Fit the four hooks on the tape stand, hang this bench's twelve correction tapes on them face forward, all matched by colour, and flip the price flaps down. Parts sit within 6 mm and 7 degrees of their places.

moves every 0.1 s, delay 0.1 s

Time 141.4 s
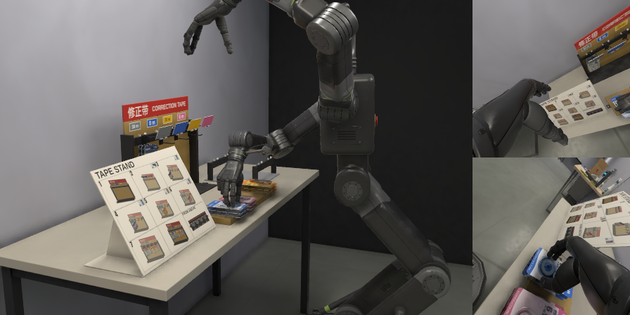C511 R498620665500600499462499407044t515517624i524576625m506576625r490540563l479539557e545585755 L482494613500600501596500474096t515512623i521394624m504394625r487393622l472396602e559482563

R499474502500500501500l501501498
R495467508502500506500r500500497l501501498
R490467515504501511500r500500497l500500498
R486475521506501515500
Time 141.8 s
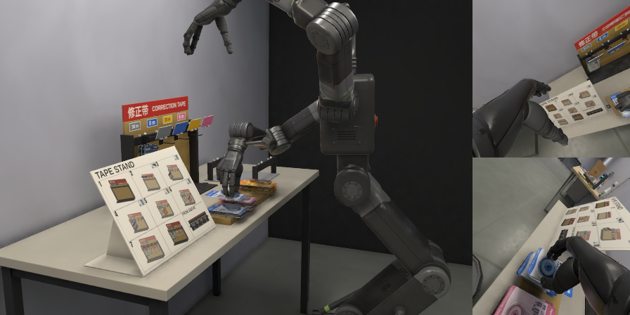C511 R496608668492600502462499408044t515517624i524575625m507576625r490540560l479540554e542580757 L482494613500600501596500474096t515512623i521394624m504394625r487393622l472396602e559482563

R485485524507501517500t502525495m499487497r500501497l500500498
R484491524507501518500
R484492524507501519500
R483492524507501519500r500501499l500501499
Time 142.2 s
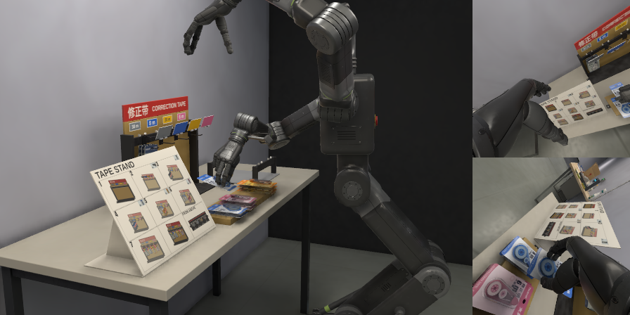C511 R488603678468594512461498408044t515516624i524575625m506575625r490541557l479540552e542577764 L482494613500600500596500474096t515512623i521394624m504394625r487393622l472396602e559482563

R484493524507501518500
R483492524507501518500
R483493525507501518500t503526494r499502499l500501499
R483493524507501519500
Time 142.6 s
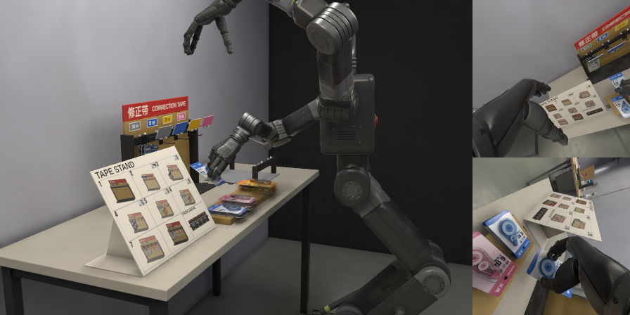C511 R480600688446581521460497408044t515516624i524575625m506575625r490542556l478542551e545576770 L482494613500600501596500474096t515512623i521394624m504394625r487393622l472396602e559482563

R483494524507501519500
R483493525507501519500e509500514
R483493524507501518500
R483494525507501518500
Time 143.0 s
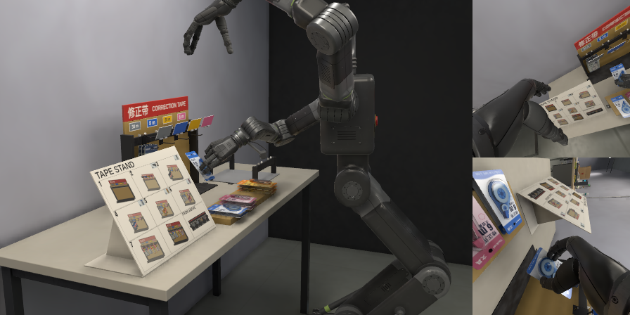C511 R472596698427562530459496409044t516516624i524575625m506575625r490543556l478542551e550577776 L482494613500600501596500474096t515512623i521394624m504394625r487393622l472396602e559483563

R482494525507501518500
R481496525507501519500
R478497523507501519500
R473501523507501518500
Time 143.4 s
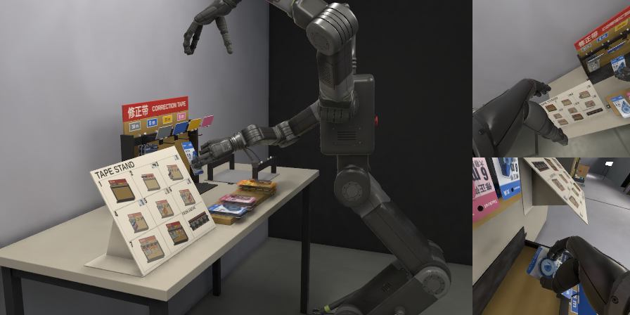C511 R464594708415538536459495409044t516516624i524575625m506575625r490543556l478542551e555580779 L482494613500600501596500474096t515512623i521394624m504394625r487393622l472396602e559482563

R470504522507501518500
R474507517506501514500
R480507511505500510500
R488503506503500506500
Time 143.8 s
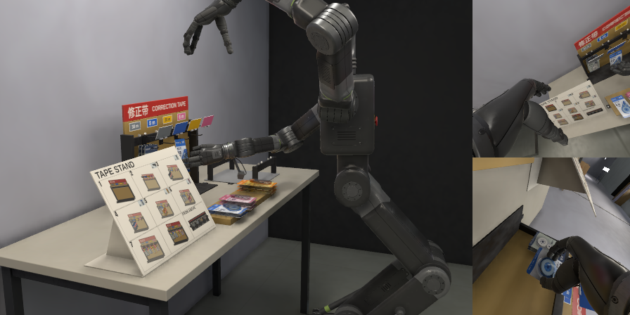C511 R453595715410517539459495409044t516516624i524575625m506575625r490543556l478542551e558585777 L482494613500600501596500474096t515512623i521394624m504394625r487393622l472396602e559483563

R494502503501500503500
R498500502
R500500502500500501500
R501499501t501526494i498487498
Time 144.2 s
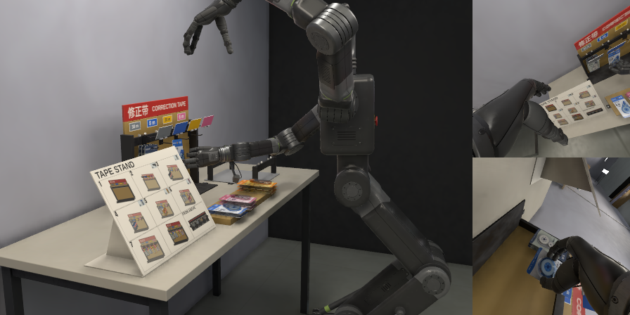C511 R451596716409514539460495409044t516516624i524575625m506575625r490543556l478542551e558586775 L482494613500600501596500474096t515512623i521394624m504394625r487393622l472396602e559482563

hold
hold
hold
hold
R494500503501500500500
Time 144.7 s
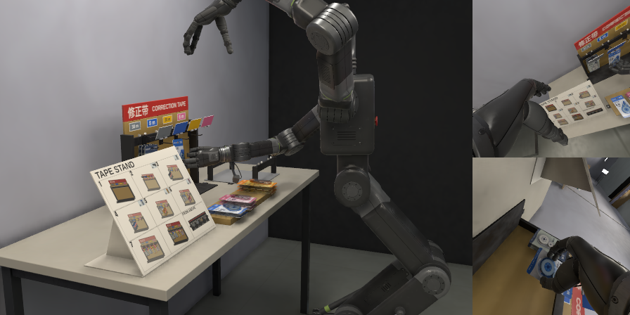C511 R451596716409514539460495409044t516516624i523575625m506575625r490543556l478542551e558586775 L482494613500600500596500474096t515512623i521394624m504394625r487393622l472396602e559482563

R489501505503500500500
R487502506503500501500
R489502505502500502500
R489502506501500504500e498502495
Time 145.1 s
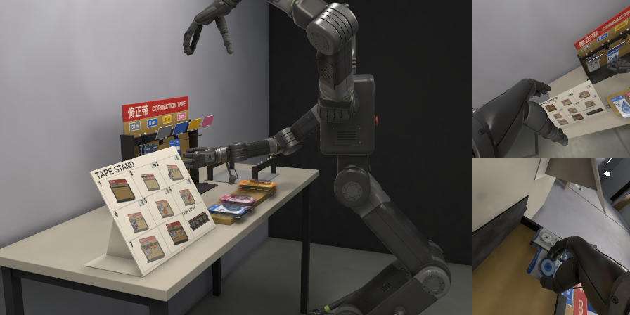C511 R446597717409511540459497409044t516516624i523575625m506575625r490543556l478542551e556586774 L482494613500600500596500474096t515512623i521394624m504394625r487393622l472396602e559482563

R489502506502500504500t500526494e499503493 L501499501
R486502508502500505500e499506490
R483501509502500506500e498508487
R481501509502500506500
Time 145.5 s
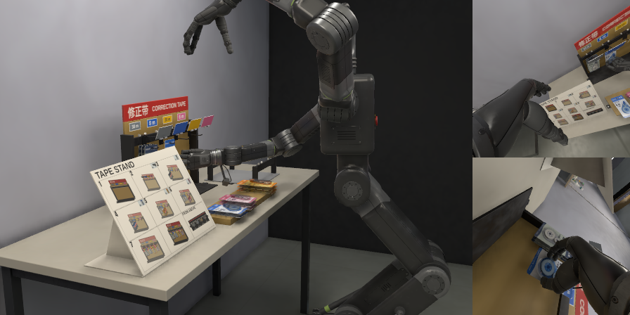C511 R440598720409504540460497409044t515517624i523575625m506575625r490543556l478542551e556588770 L482494613500600500596500474096t515512623i521394624m504394625r487393622l472396602e559482563

R481500509503500506500
R484500508502500505500
R487501507502501504500
R492500505
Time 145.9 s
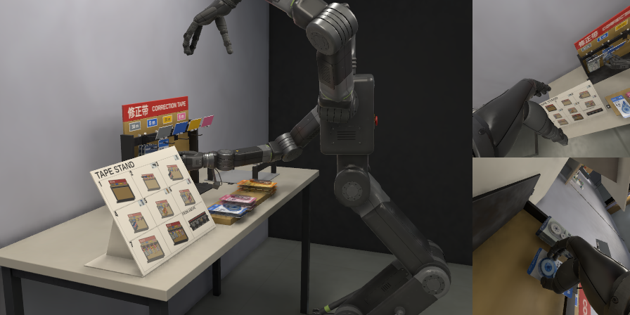C511 R433598723409496541459497409044t515517624i523575626m506575625r490543556l478542551e555591764 L482494613500600500596500474096t515512623i521394624m504394625r487393622l472396602e559482563

R496500503501500502500
hold
hold
hold
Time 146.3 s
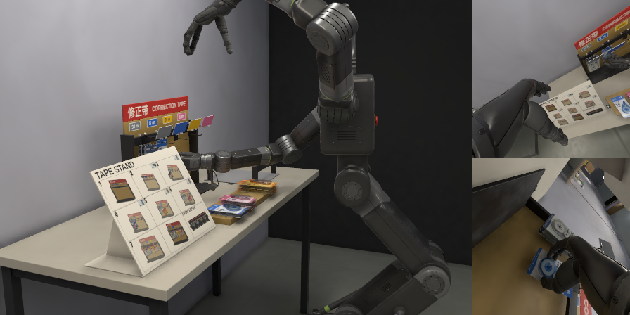C511 R432598724409494541459497409044t515517624i523575626m506575625r490543556l478542551e555592762 L482494613500600500596500474096t515512623i521394624m504394625r487393622l472396602e559482563

hold
R500500501
Rt501519496i499490498m501491497
Rt500507499i500497499m500497499
Rt500499500i500501500m500501500
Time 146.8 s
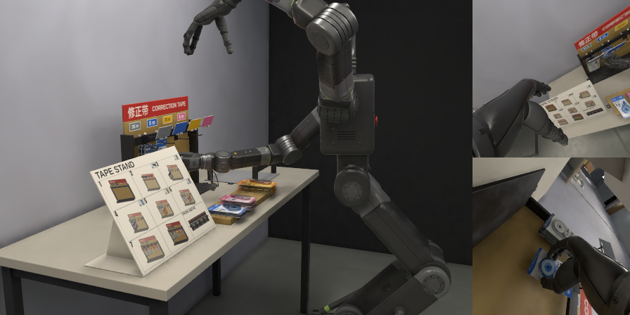C511 R432598724409494541459497409045t514516624i524575625m506575625r490543556l478542551e555592762 L482494613500600500596500474096t515512623i521394624m504394625r487393622l472396602e559482563

Rt500499500i500502500m499501500
Rt500499500i500502500m500502500
Rt500498500i500502500m500502500
Rt500495500i500505500m500506500r500499501l500499501
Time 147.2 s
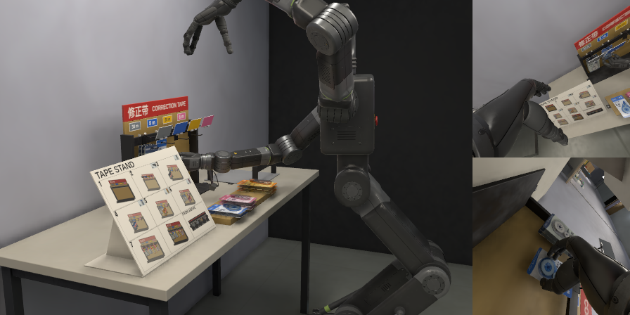C511 R432598724409494541459497409049t515514624i524578625m506578625r490543556l478542551e555592762 L482494613500600500596500474096t515512623i521394624m504394625r487393622l472396602e559482563

Rt500496500m500505500r500499502l500500503
Rt500498500m500503500r500498506l500499504
Rr500499504l501498506
R502499500499500499500t501499500i500502500m500501500r500498504
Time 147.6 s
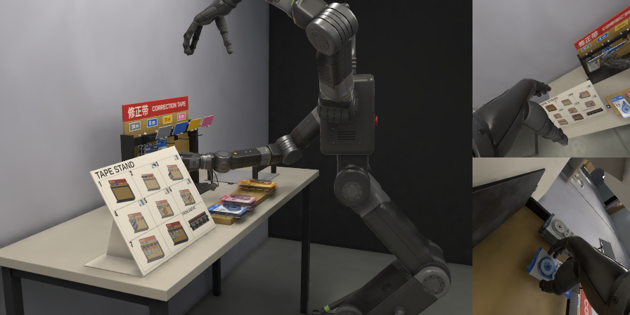C511 R432598724409494541459497409057t514510624i524582625m506582625r490541560l478541555e555592762 L482494613500600500596500474096t515512623i521394624m504394625r487393622l472396602e559482563

R507496498498500496500r500498503l500499502
R512492495497500492500r500499503l500500502
R519489492495500487500e488466534
R523487491493500482500r500500502l501499502
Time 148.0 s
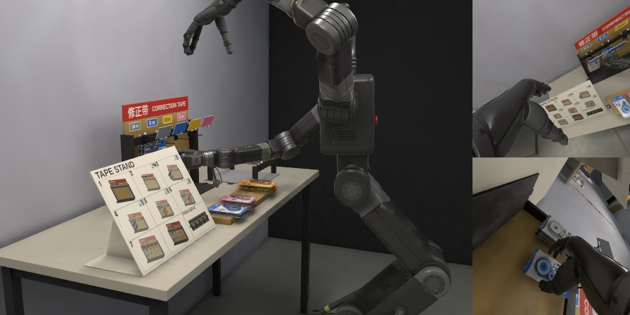C511 R436596722409505541459497409059t515510624i524584625m506583625r490539564l478540558e553585770 L482494613500600501596500474096t515512623i521394624m504394625r487393622l472396602e559482563

R526484491493500480500r500500502l501500501
R526482489492499480500r500501502l501499501
R527485485492499480500
R527488481492500480500
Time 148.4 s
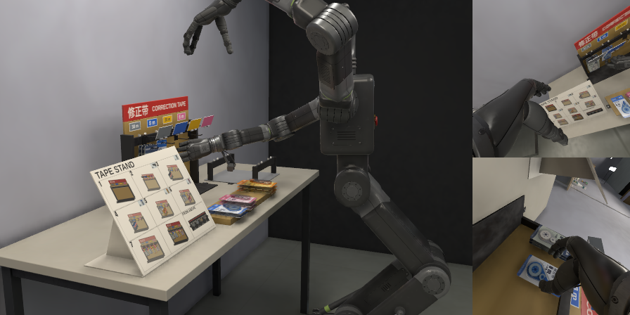C511 R447591717414534538459499409059t515509624i524584625m506583625r490540566l479539560e548569780 L482494613500600500596500474096t515512623i521394624m504394625r487393622l472396602e559483563

R529495476492500480500
R530500472491500480500
R531504469491500481500
R530506467491500481500e488493488
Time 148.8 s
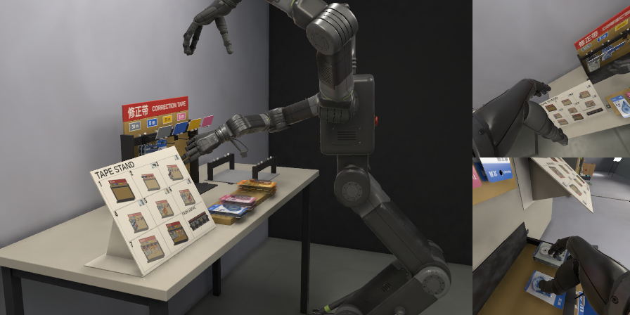C511 R459592705427560532459500409059t515509624i524584625m506583625r490540566l479539560e544563779 L482494613500600501596500474096t515512623i521394624m504394625r487393622l472396602e559483563

R530507467492500481500
R530507467492500481500
R531508467492500481500
R530508467491500481500
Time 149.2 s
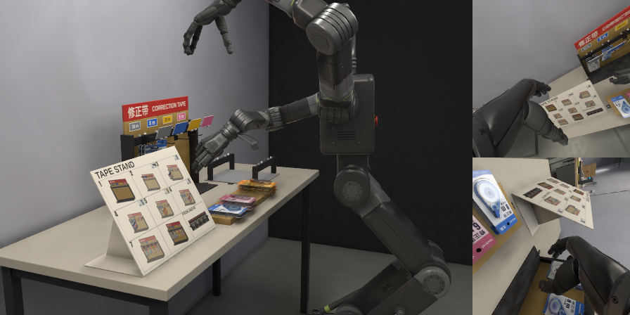C511 R472596691445580524459500409059t515509624i524584625m506583625r490540566l479539560e539563773 L482494613500600500596500474096t515512623i521394624m504394625r487393622l472396602e559482563

R530508467491500481500
R530508467491500481500
R530509468492500481500e491501482
R529510469492500481500e492501483
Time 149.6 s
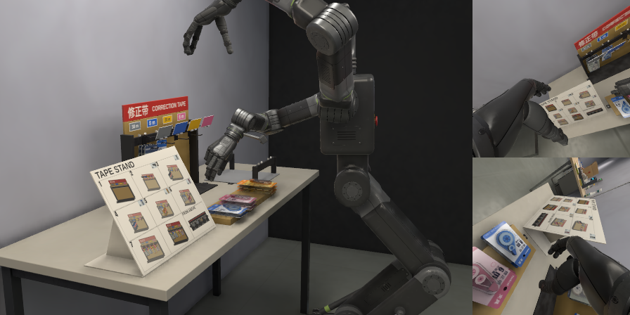C511 R485601677469594514460500408059t515509624i524584625m506583625r490540566l479539560e536565765 L482494613500600500596500474096t515512623i521394624m504394625r487393622l472396602e559482563

R528512472492500481500e496507484
R527515476492500482500e501514485
R521514484493500485500e503514490
R515512490494500489500e504512495
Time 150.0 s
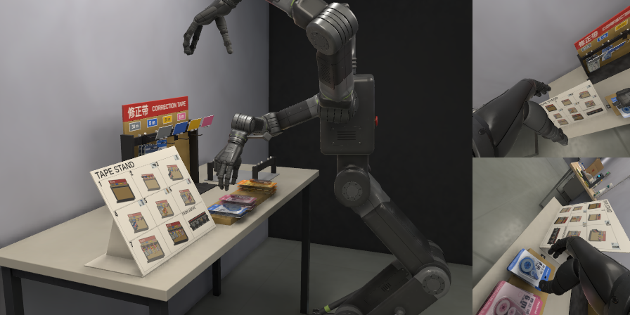C511 R496607666493600504460500408059t515509624i524584625m506583625r490540566l479539560e536569760 L482494613500600500596500474096t515512623i521394624m504394625r487393622l472396602e559482563

R509508496496500493500
R505504498498500496500
hold
hold
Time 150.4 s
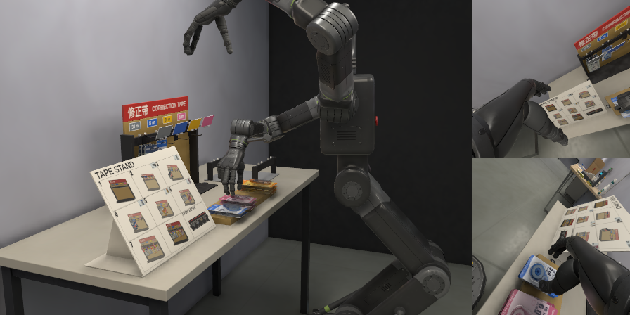C511 R499609665500600500460500409059t515509624i524584625m506583625r490540566l479539560e537571759 L482494613500600500596500474096t515512623i521394624m504394625r487393622l472396602e559482563

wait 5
R500507502
R500516502500501500500
R500525503
R499527503
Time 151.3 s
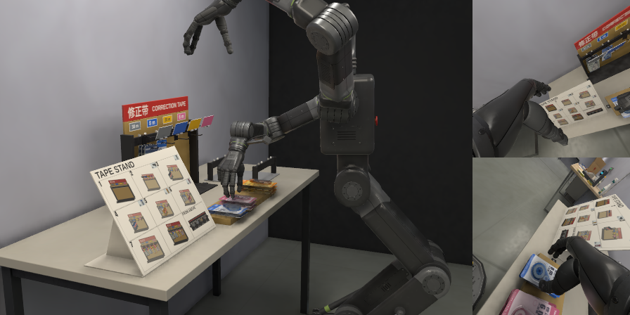C511 R499613665500600500459500409059t515509624i524584625m506583625r490540566l479539560e538574759 L482494613500600501596500474096t515512623i521394624m504394625r487393622l472396602e559482563

R499525502500501501500
R500518501
R501510501
R500503501
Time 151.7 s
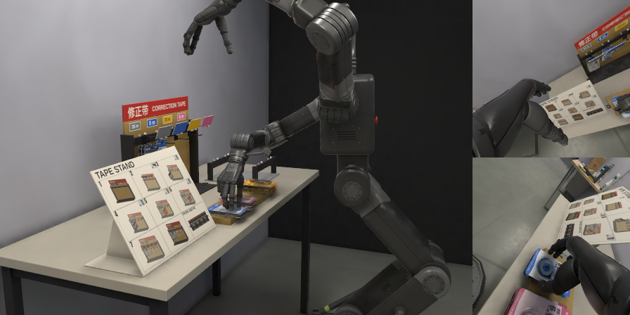C511 R499623665500600500458500409059t515509624i524584625m506583625r490540566l479539560e540578759 L482494613500600500596500474096t515512623i521394624m504394625r487393622l472396602e559482563

hold
Rt500503500i500497500m500497500
Rt500505500i500495500m500495500
Ri500495500
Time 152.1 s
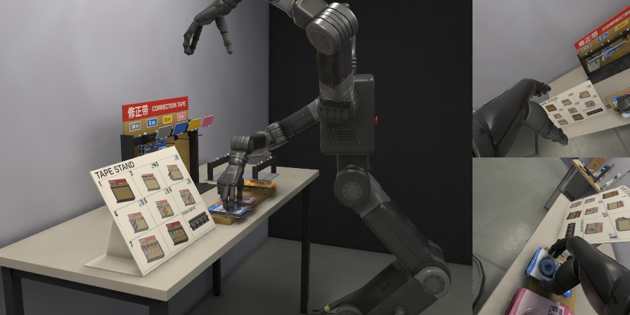C511 R498623666499600500458500409057t515511624i524583625m506582625r490540566l479539560e540578759 L482494613500600501596500474096t515512623i521394624m504394625r487393622l472396602e559482563

Rt500505500i500495500m501495500
Rt500504500i500495500m501495500
Rt499504500i500495500m500495500
Rt500501500i500499500m500499500
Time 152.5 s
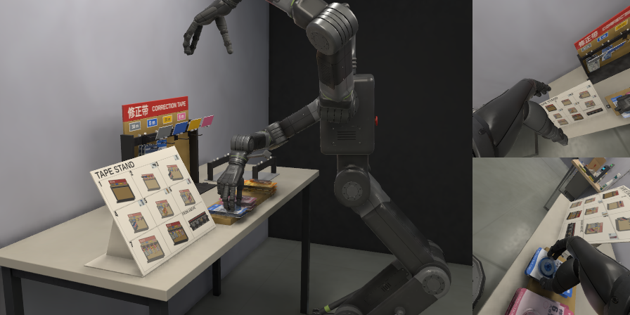C511 R498623666499600500458500409047t515514624i524577625m507577626r490540566l479539560e540578759 L482494613500600501596500474096t515512623i521394624m504394625r487393622l472396602e559482563

Rt500510499i499496500m500496499r500500498l500501499
Rt501520497i499492499m500492498r500500497l500500497
Rt502526495i499489498m499489497l501500497
R501497501t502524495i499489498r500500497l501500497
R501486501t502525494i499486497m500486496r500500497l501501497
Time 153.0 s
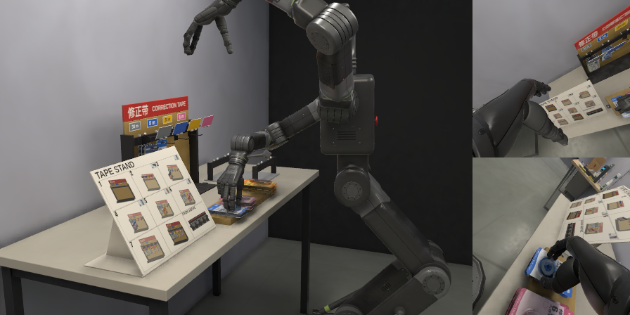C511 R498623666499600500458500409044t515517624i524576626m506576626r490540563l479539557e540578759 L482494613500600500596500474096t515512623i521394624m504394625r487393622l472396602e559482563

R500473501m500486496
R497463504501500503500r500500497l500500498
R494460509502500506500l500500498
R489468516504500512500t502526494r500501497l500500498
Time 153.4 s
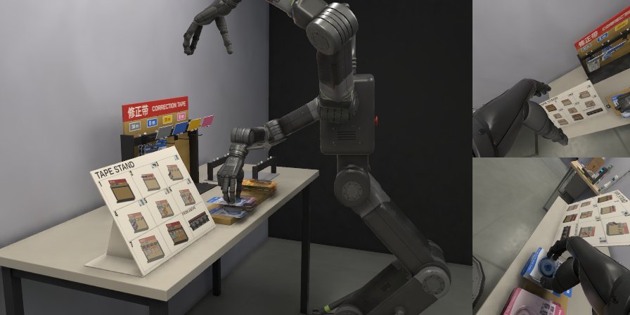C511 R498612667497600501458500409044t515517624i524575625m506575625r490540560l479540554e538572761 L482494613500600501596500474096t515512623i521394624m504394625r487393622l472396602e559482563

R486479522506500516500
R484487524508500518500r500501498l500501498
R483490525508501518500e501488515
R483492525508501519500
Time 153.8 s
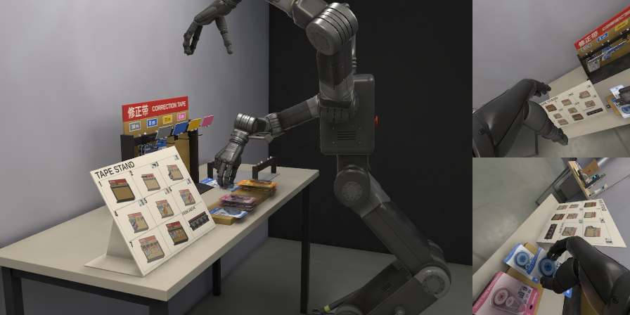C511 R491604675475596510458498409044t515517624i524575625m506575625r490541558l479540552e538567767 L482494613500600500596500474096t515512623i521394624m504394625r487393622l472396602e559482563

R483492524507500519500r500501499l500501499
R482492525508500519500
R482492525508500519500
R483493525508500519500r499501499
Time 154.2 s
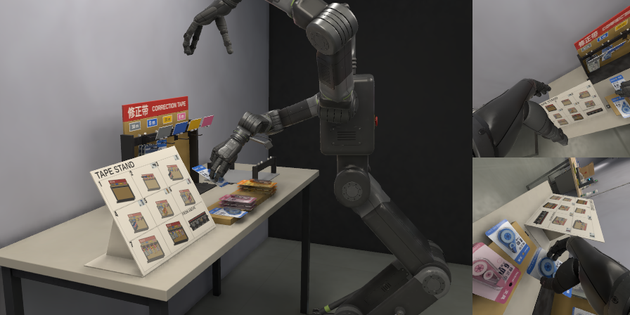C511 R482600686451585520458497409044t515517624i524575625m506575625r490542556l478542551e540565773 L482494613500600501596500474096t515512623i521394624m504394625r487393622l472396602e559482563

R483494525508501519500
R482493525507501519500
R482493525507500519500
R482494526508500519500
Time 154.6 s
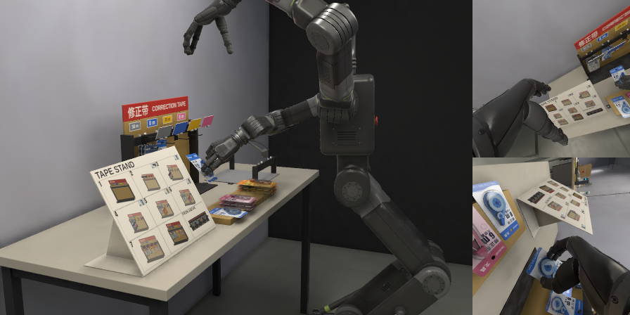C511 R474597696431566529458496409044t515517624i524575625m506575625r490542556l478542551e545567778 L482494613500600501596500474096t515512623i521394624m504394625r487393622l472396602e559483563

R482494525508501519500
R480495525508501519500
R477496525507500519500
R473501524507500519500e510511503
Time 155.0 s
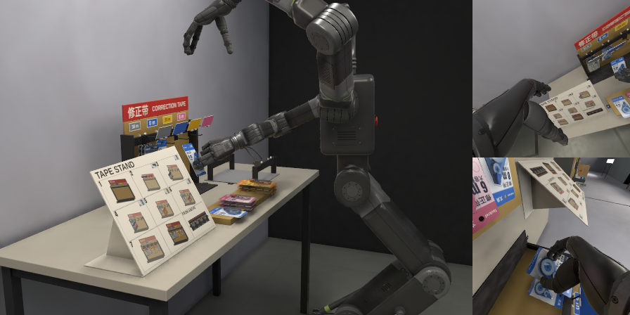C511 R465594706416542535459495409044t515517624i524575625m506575625r490542556l478542551e550570782 L482494613500600501596500474096t515512623i521394624m504394625r487393622l472396602e559483563

R470504522507501518500
R473507517507501515500
R479506512505501511500
R487504507503500506500
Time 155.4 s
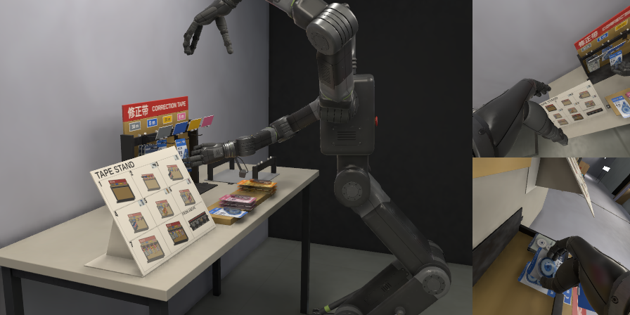C511 R454595714410519539459495409044t515517624i524575625m506575625r490542556l478542551e552576780 L482494613500600501596500474096t515512623i521394624m504394625r487393622l472396602e559483563

R493501504501500503500
hold
hold
hold
